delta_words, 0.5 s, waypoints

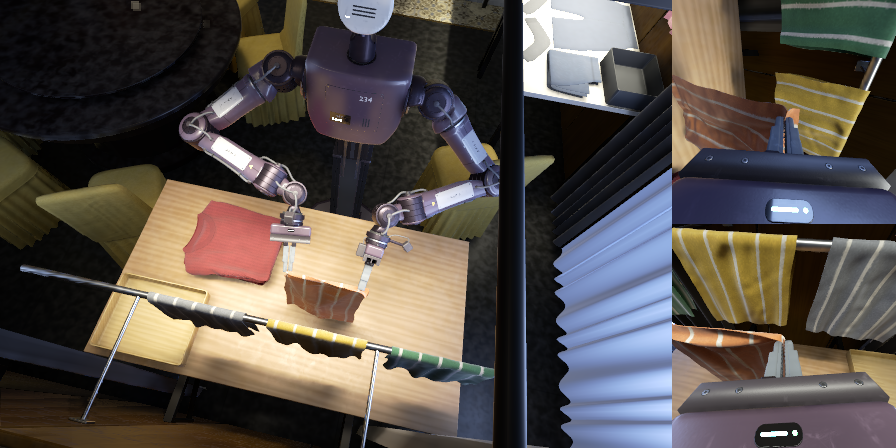R -92 1043 386, -7 48 -88, -99 -10 3, 3. L 118 1057 341, -29 48 -83, -10 -88 -47, 2. Base. Camera 2265, 4 89 45, 100 -4 0

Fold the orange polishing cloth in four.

R right 6 down 15 away 35 tipaway 2 ccw 1 tipright 1 open 3 L right 7 down 14 away 35 tipaway 3 cw 1 close 2 B500500500
